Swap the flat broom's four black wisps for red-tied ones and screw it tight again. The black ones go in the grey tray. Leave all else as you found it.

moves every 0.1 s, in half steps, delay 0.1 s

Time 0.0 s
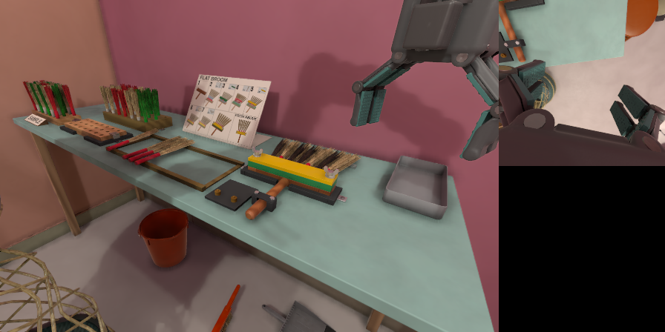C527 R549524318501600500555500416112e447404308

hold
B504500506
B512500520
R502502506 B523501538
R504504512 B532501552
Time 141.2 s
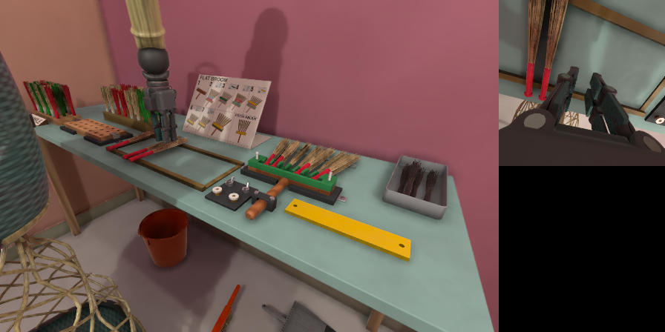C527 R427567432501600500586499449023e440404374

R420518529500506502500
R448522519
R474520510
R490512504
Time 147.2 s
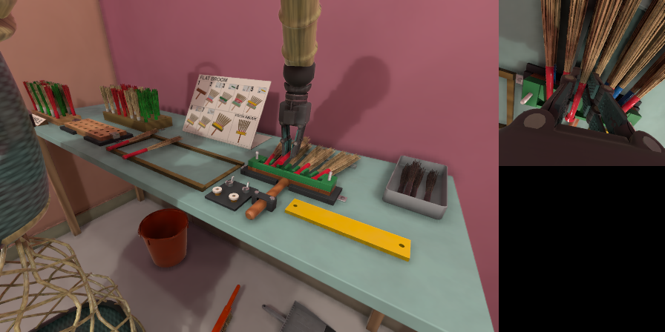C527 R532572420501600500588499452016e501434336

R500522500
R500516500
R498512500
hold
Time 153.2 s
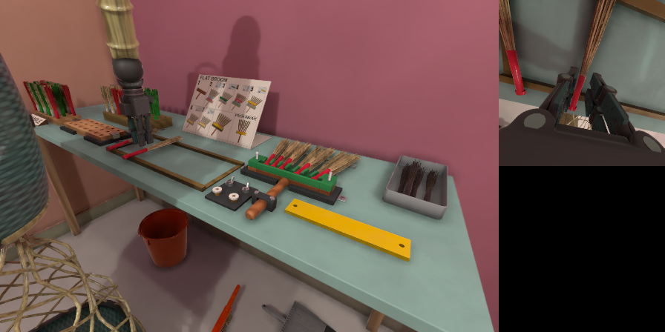C527 R404575442501600500584499446023e424411392

R502528500e512520520
R500518498502498500500e508514512
R498508500e504506506
Re502502502
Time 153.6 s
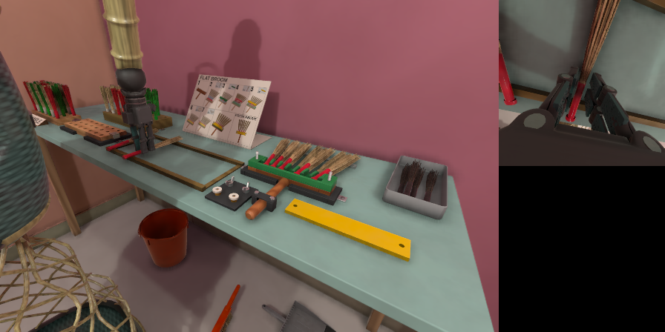C527 R405582443501600501584500446023e427415396

hold
hold
R500500500500500500491
hold
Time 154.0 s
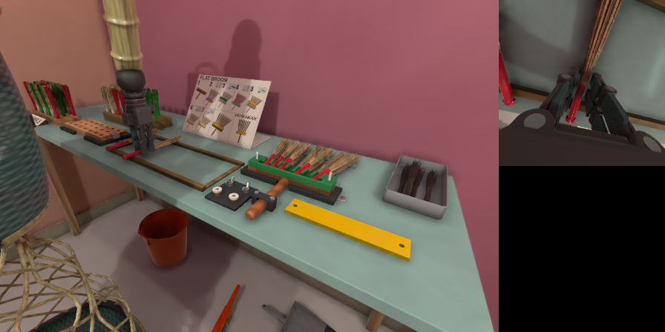C527 R405582443501600501585500447023e427416396

hold
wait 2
R500500498500500500497
hold
hold
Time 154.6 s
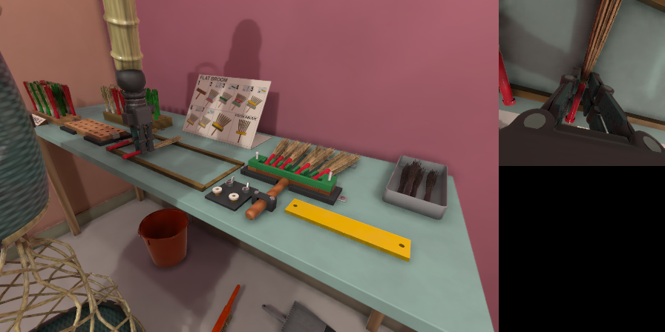C527 R405582442501600501585500447016e427416396

hold
R500490500
R500476500
R508458498
R520446494
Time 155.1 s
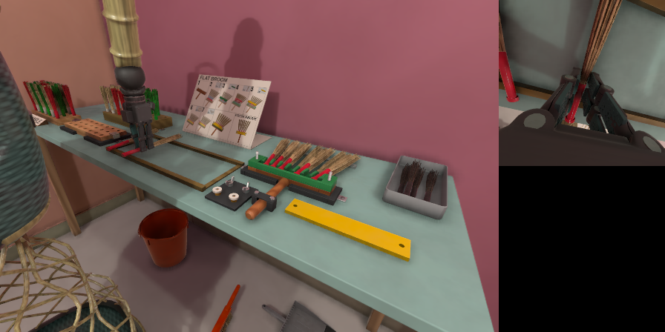C527 R405579442501600501585500447016e428414394

R546450483
R572464473
R592480467
R602488465
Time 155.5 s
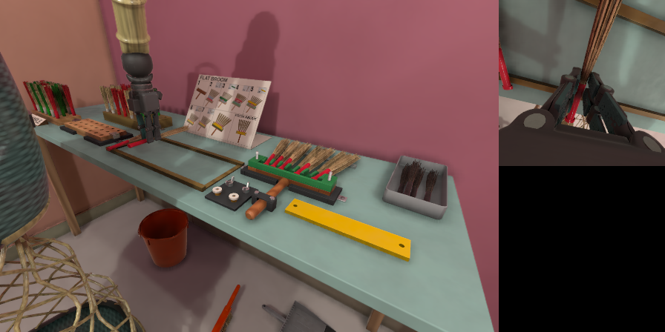C527 R416569438500600501585500447016e437408383

R603492463498500500500e581500443
R603492463e581502439
R605492463e573502437
R605492463e565504435
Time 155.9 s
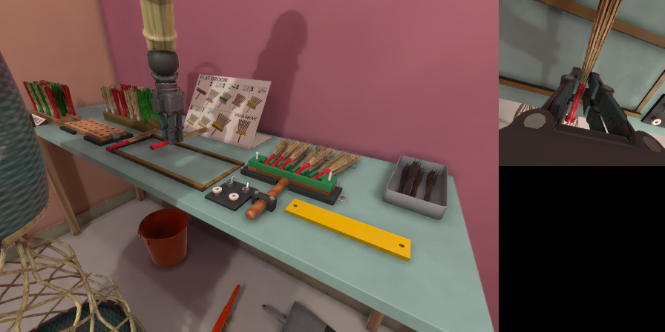C527 R439567430500600501585501447016e454408370

R603492463e563506433
R604492465e561508431
R606490465e557510431
R605490463e555512429
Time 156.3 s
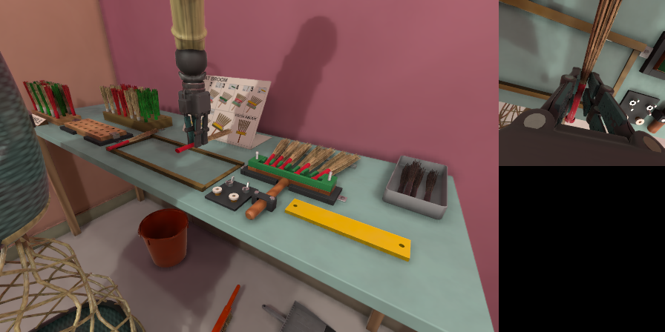C527 R461566421500600501585501447016e469410354

R606490465e551514429
R606492469e549518433
R606494481e547524443
R608498491e545530455
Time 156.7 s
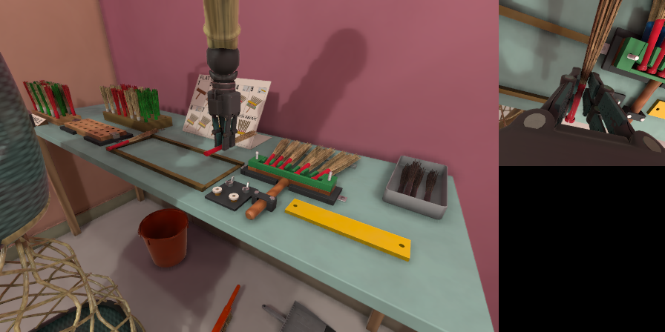C527 R484564414500600501585501447016e482414338

R610500500e544534465
R610500508e544538475
R610500512e542540481
R610500512
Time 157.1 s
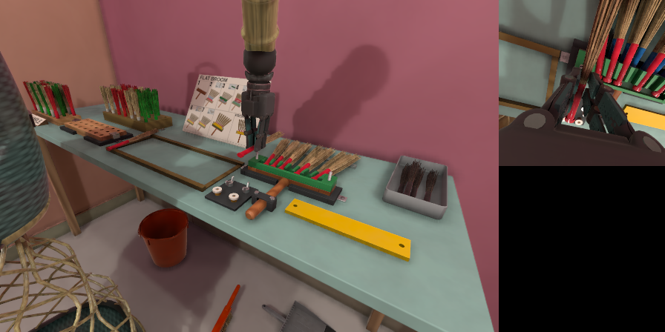C527 R508564414500600500585500447016e492422329

R610502510
R606504511
R590514509
R570526507e528540506
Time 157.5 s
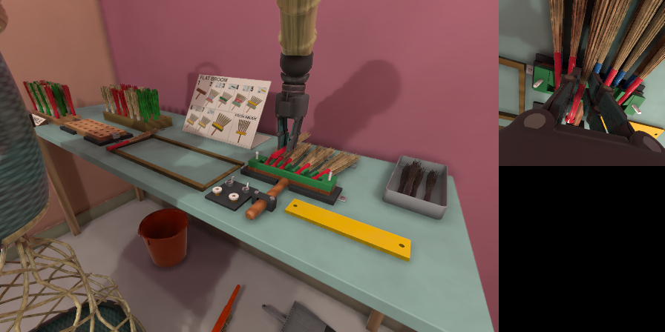C527 R531565415500600500585500447016e500431326

R542530505
R518528504
R502516504
hold
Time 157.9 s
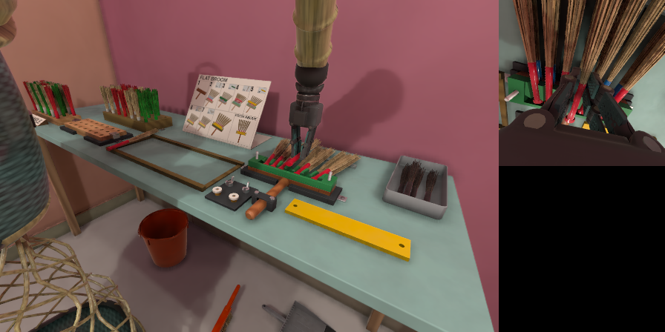C527 R539571415500600500585500447016e505438328

hold
hold
hold
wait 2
R498498502
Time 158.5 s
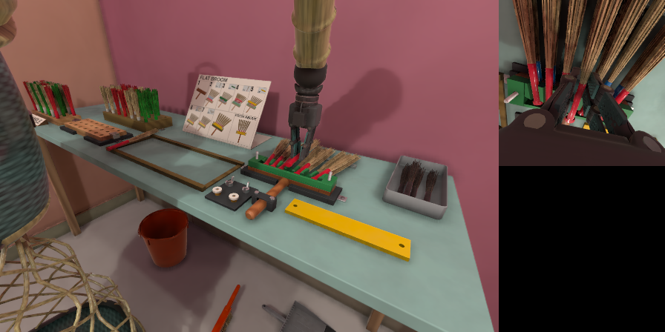C527 R539571416500600500585500447016e505438329

R498498502
hold
hold
R500508500
R500518500
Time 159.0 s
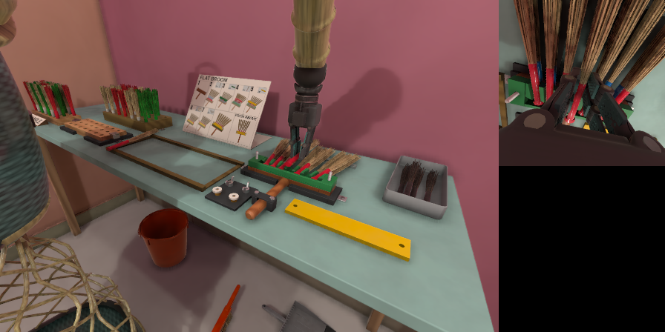C527 R539571416501600500585500447016e505438329

R500524500
R500522500
R500516500
R500512500
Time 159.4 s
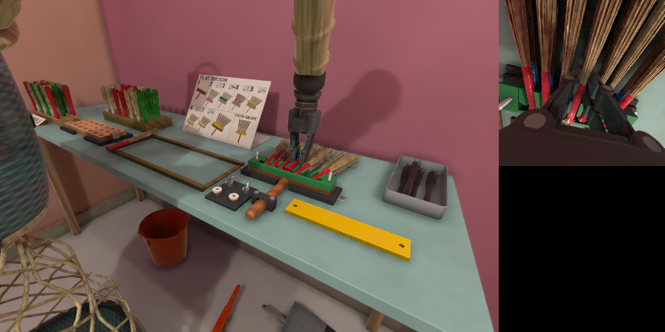C527 R539576416500600500585500447016e506440331

hold
hold
hold
R498498500500500500504
hold
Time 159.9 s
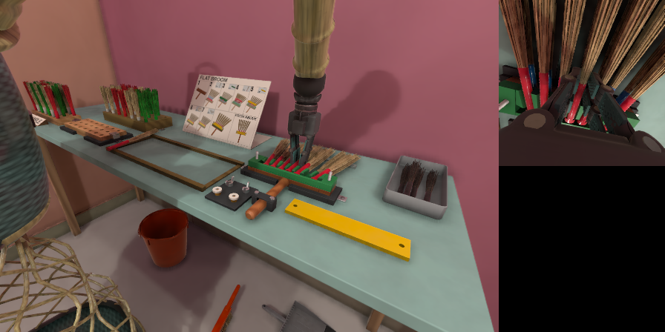C527 R539577416500600500585500447016e506440331

hold
hold
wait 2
R500492500
R498482500
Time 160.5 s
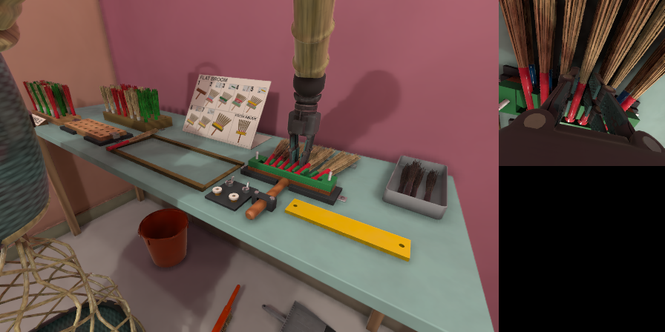C527 R539577416500600500585500447020e506440331

R496460500e494484480
R488444500500500500503e488474472
R468442498
R442452497500498500500
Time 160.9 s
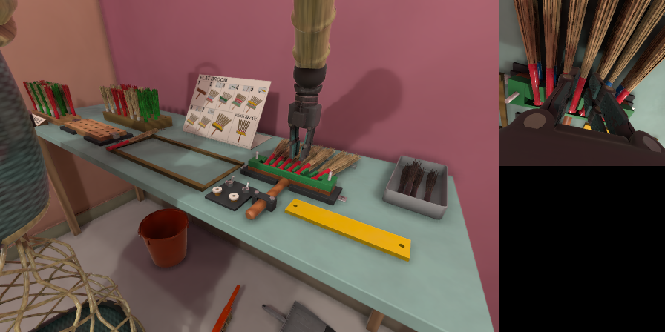C527 R538570416500600501585500447023e505437328

R416474495500496500500
R398490491500496500500e468460502
R392500491500496500500e468462508
R392500491500496500500e464462512
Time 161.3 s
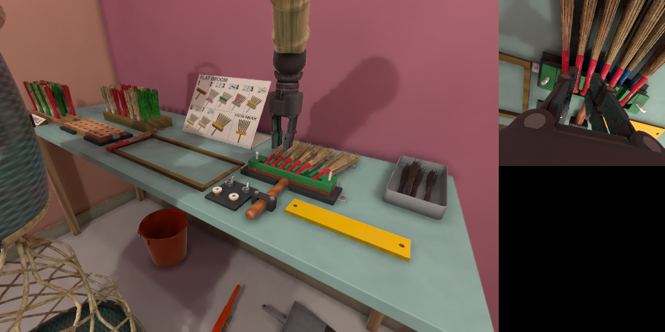C527 R521563415501600501586500448023e498427326

R390500492498496502500e462462519
R388498492498496502500e460464523
R390500498e460466529
R394500505500496502500
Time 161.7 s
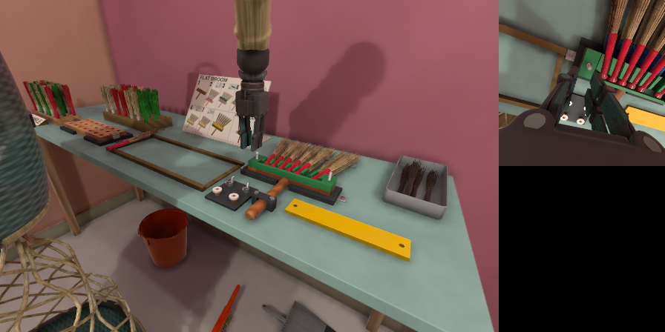C527 R498563413501600500587499451023e489419331

R396502521500496502500
R396502533500496500500
R397504541500496500500e455486569
R399502545500496502500
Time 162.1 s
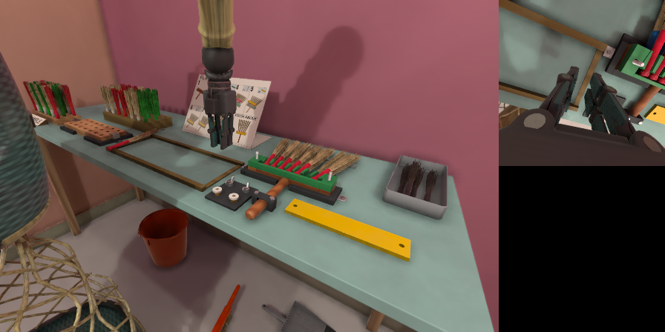C527 R475564417501600500588499453023e478412343

R401504545500496502500
R401504545500496502500
R399504545500496502500e451496565
R399502545e451500561
